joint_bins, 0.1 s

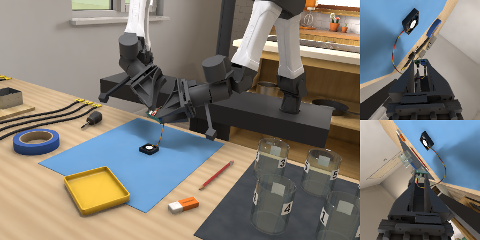R joints 26 13 141 -36 50 -68, 420 -39 97, 33 87 -36, -71 -2 -70, 24. L joints 30 23 138 -46 55 -65, 436 11 77, 37 -87 -34, 69 1 73, 29. Camera 1168 406 404, -84 -39 -37, -45 89 7

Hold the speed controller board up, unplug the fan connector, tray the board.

131 130 126 125 130 132 80 128 128 128 128 128 128 64
